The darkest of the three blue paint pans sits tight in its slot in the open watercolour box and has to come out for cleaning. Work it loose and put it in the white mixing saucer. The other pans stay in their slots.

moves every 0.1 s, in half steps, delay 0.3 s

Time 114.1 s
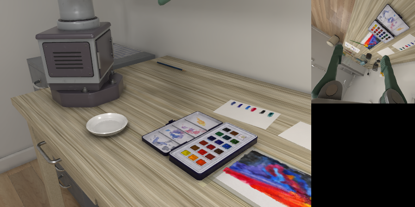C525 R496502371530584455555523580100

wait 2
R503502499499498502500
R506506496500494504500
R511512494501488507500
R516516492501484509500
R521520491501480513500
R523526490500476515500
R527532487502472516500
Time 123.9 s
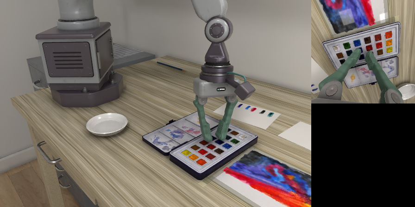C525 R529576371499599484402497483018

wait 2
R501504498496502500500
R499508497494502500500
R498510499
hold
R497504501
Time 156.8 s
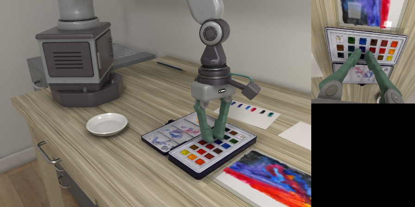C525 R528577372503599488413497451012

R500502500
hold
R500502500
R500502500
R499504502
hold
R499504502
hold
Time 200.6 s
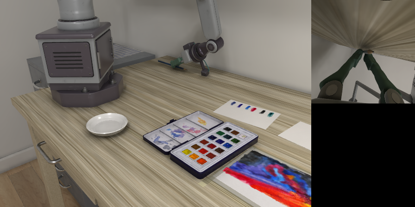C525 R516577511444549567424500435005

R518484436504504502500
R515484433503504503500
R514486428501504503500
R511488425501504503500
R508490423501504503500
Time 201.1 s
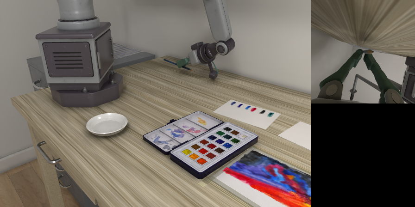C525 R522572494445545570422500438005

R504490422502506501500
R502490421500508500500
R498492419499508502500
R496494420501508503500
R493494422502510501500
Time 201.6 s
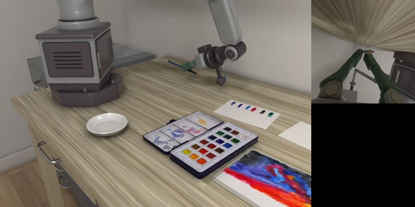C525 R524569475447544573419500441005

R492494425500510500500
R491496427500512500500
R489496431502514501500
R488498435502516501500
R489498437502516501500
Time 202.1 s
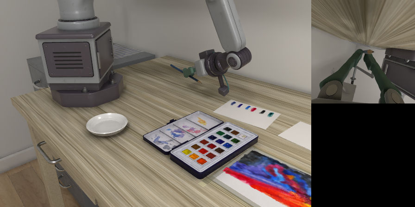C525 R523567452455543578413499450005

R491500442502518501500
R493500448502520501500
R496500451502522501500
R500500457503522499500
R505502461503524499500
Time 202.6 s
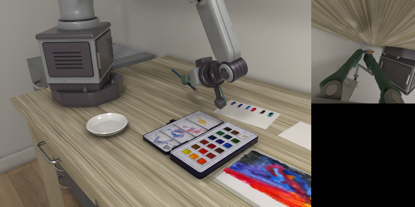C525 R520567435468541585406500465005

R511502463503526499500
R514502465505528498500
R517502468505530498500
R522504468505532498500
R526504468505534498500
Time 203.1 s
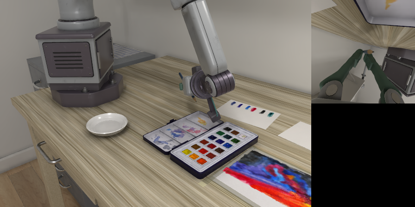C525 R521567423488539592401501487005

R529502466505534498500
R531500465505534498500
R534500464506536496500
R536500461508538497500
R536500461508536497500
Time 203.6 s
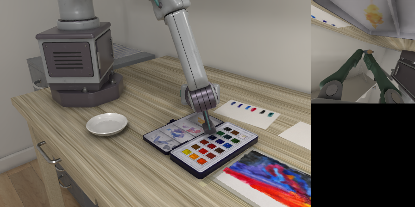C525 R527567416514534593401503514005

R529500466507530499500
R522500472505524498500
R518498473505520498500
R518498473505520498500
R522500468505524498500
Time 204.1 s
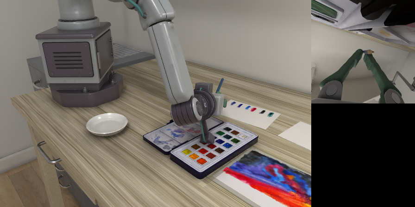C525 R536567406544527586411504544005

R526500459507530499500
R523498453508532497500
R521496454508530497500
R519498460508526497500
R514498467505520498500
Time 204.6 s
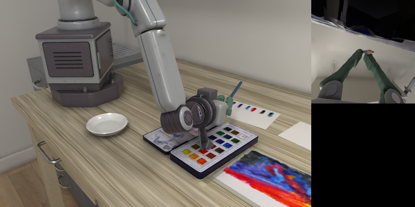C525 R542567396564521574424502565005

R506498481503512499500
R503500493
hold
hold
R497506503
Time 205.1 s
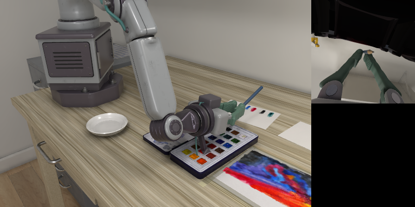C525 R545566388577516562437500578005

R495512502
R496512500
R497510501
R500508500
R500506500
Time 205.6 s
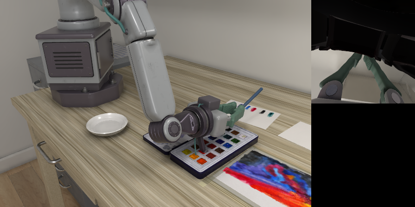C525 R545568388577516562437500578005

R500504500
hold
hold
hold
R498500499
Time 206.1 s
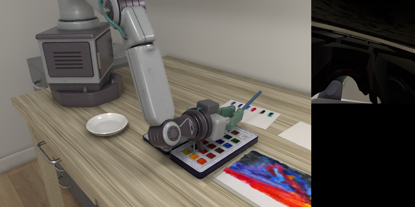C525 R545569388577516562437500578005

hold
R497500497
hold
R496500498
R498500499
hold
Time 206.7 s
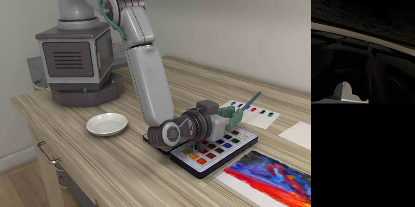C525 R544569387577516562437500578005

R498500499
hold
hold
hold
R501478513489490500523
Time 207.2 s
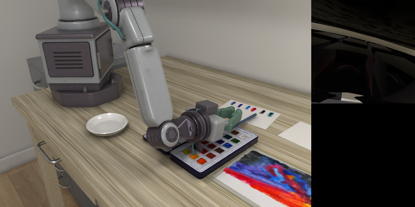C525 R544569387577516562437500578004

R500460526478480502500
R499468530473474502500
R497486529473472502500
R496498526471472501500
R496502524470472499500
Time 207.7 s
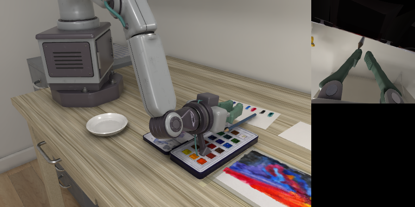C525 R544564390571523567431507572025

R495504522472472499500
R493504517472472499500
R492506514473472498500
R493506512473472498500
R493506512474470496500
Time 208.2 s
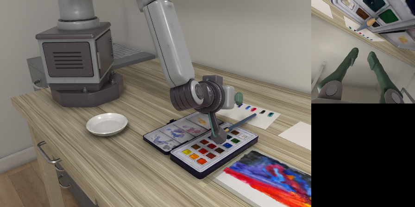C525 R543564397553542574415523547027

R493506508474470496500
R493506506474470496500
R492506503474470496500
R495506502476470496500
R494506500476470495500
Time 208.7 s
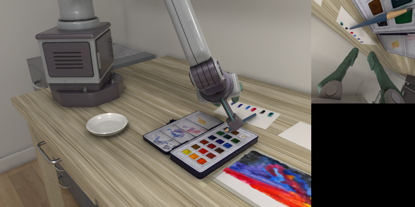C525 R541566400534560573407534516027

R496506498476468495500
R494504498478468495500
R497504497478468495500
R498504495478468495500
R498502495478466495500
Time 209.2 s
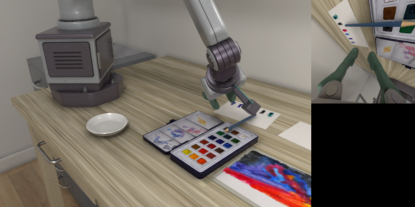C525 R539567400519573566409538484027

R499502493481466494500
R499502493483466495500
R499502491482466497500
R501502492482466497500
R501502492482464497500
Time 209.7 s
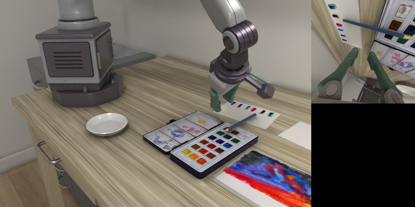C525 R539568398503585552423535447027

R501504492484464498500
R503502493486464498500
R503502493487464499500
R504502491487462499500
R501504492487462501500
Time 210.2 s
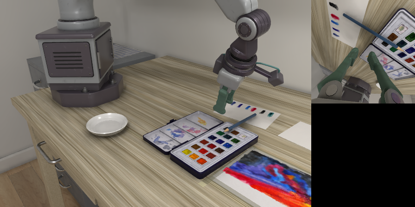C525 R539569396492592538443527423027

R503502493487462501500
R506502492488464504500
R506502492490464504500
R503504493490462504500
R506504492489462506500
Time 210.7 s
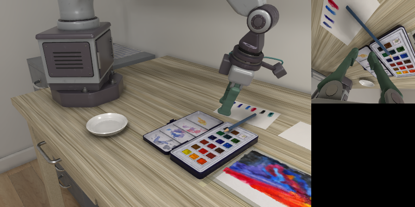C525 R540569394480596520477515404027

R506502492491462507500
R507502492491462507500
R507502492490464509500
R507502492489464511500
R507502492491464511500
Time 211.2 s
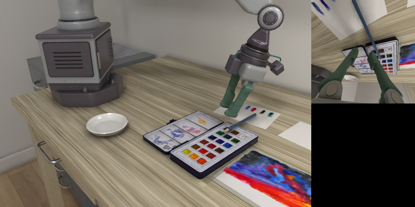C525 R541570392471596502511506401027

R509500493491464511500
R510500491490464513500
R510500491490464513500
R512498492490464513500
R514498493489464515500
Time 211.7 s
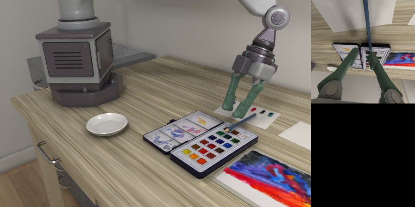C525 R543570390464592485540500408027

R516496493489466515500
R516496493489468515500
R510496496492480510500
hold
hold
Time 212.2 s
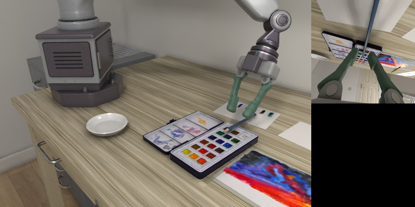C525 R547570388461584462570500428027

R498526504497502501492
R497548507497502503500
R498544506
R499526502
R500512500
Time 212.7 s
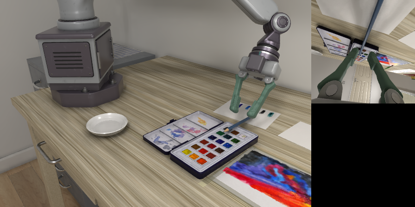C525 R548571388460581457574500432026

hold
hold
R500502500500500500482
hold
hold
